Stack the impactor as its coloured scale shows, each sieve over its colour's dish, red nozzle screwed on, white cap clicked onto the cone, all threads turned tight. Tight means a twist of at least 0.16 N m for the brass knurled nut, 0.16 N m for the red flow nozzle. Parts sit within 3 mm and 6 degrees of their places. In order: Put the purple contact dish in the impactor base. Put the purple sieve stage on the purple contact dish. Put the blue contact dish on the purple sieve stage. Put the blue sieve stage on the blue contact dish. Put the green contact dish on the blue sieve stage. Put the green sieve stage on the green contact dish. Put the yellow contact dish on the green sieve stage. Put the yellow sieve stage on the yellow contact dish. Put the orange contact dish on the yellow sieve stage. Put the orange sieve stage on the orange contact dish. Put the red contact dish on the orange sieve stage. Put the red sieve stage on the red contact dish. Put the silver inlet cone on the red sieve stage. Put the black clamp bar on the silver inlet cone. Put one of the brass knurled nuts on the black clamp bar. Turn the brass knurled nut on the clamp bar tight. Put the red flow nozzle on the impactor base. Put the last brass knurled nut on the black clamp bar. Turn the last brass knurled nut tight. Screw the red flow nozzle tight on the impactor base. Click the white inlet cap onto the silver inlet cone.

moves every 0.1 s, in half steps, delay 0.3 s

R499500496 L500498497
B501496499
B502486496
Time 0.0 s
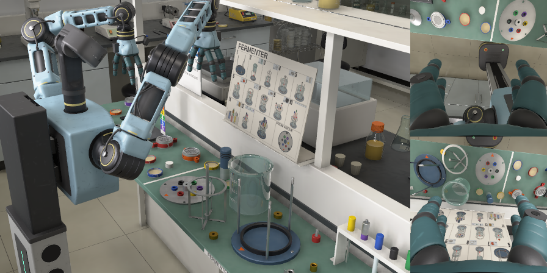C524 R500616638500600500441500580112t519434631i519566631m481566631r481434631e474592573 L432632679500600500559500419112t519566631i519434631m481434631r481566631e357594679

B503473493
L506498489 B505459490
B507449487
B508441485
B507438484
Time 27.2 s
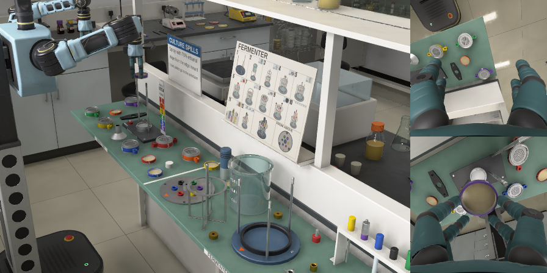C524 R424661784500600500516500401053t519466631i519535631m481525630r481475630e425598707 L356649857500600500479500598112t519566631i519434631m481434631r481566631e281610853

Rt500513497i500477495m500496499r500504499
Rt500510498i500481496m500503501r500497501
Rt500508499i500486498m500509503r500491503
R499498499t500506499i500489498m500510503r500490503
Rm500509502r500491502
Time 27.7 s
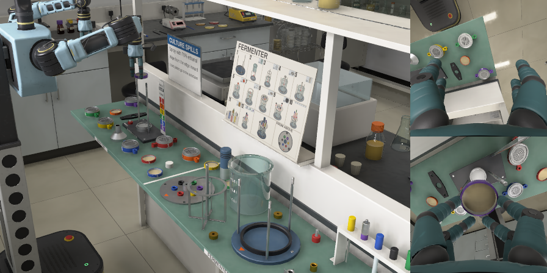C524 R424661784500600500515500401052t519467631i519535631m481514627r481486627e425598707 L356649857500600500479500598112t519566631i519434631m481434631r481566631e281610853

Rt500508499i500486497m500502500r500498500
Rt500511498i500481496m500495498r500505498
Rt500516497i500475494m500487496r500513496
Ri500474494
Ri500475494m500493498r500507498
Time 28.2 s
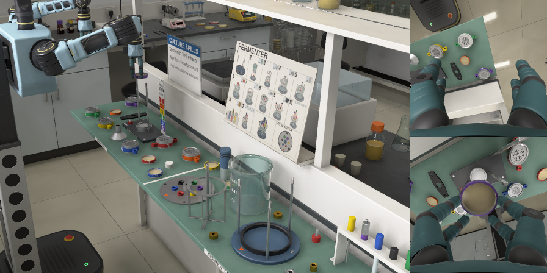C524 R424661784500600500515500401053t519467631i519535631m481523630r481477629e425598708 L356649857500600500479500598112t519566631i519434631m481434631r481566631e281610853

R497508497t500512498i500480496m500502501r500498501
R497522497t500510499i500484498m500508503r500492503
R496546499t500508499i500487498m500511503r500489503e501514507
R497570497t500506500i500489499m500510503r500490503
R497588497m500506501r500494501
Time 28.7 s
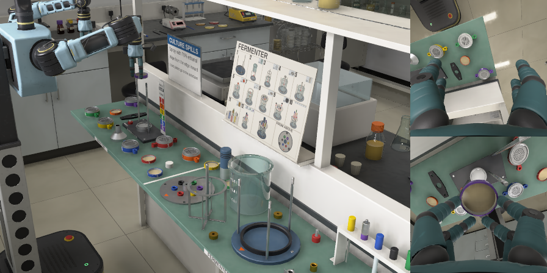C524 R424662784500600500515500401052t519467631i519535631m481514627r481486627e425598708 L356649857500600500479500598112t519566631i519434631m481434631r481566631e281610853

R500598497t500510499i500484498m500498500r500502500
R499602496t500515497i500477495m500490497r500510497
R499602496t500516496i500475494m500488496r500512496
R497602497t500515497i500477495m500492498r500508498
R499602499t500512498i500480496m500501500r500499500
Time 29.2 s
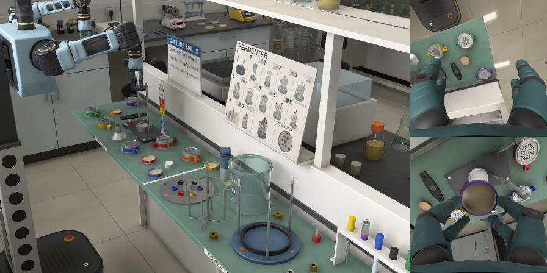C524 R424678784500600499515499401052t519466631i519535631m481522630r481478630e426604710 L356649857500600500479500598112t519566631i519434631m481434631r481566631e281611853

R500602497t500509499i500485498m500507503r500493503
R499602496t500506499i500488498m500511503r500489503
R499600496t500505500i500490499m500510503r500490503
R499596496i500491499m500507501r500493501e490548521
R497582497t500509499i500486498m500500499r500500499
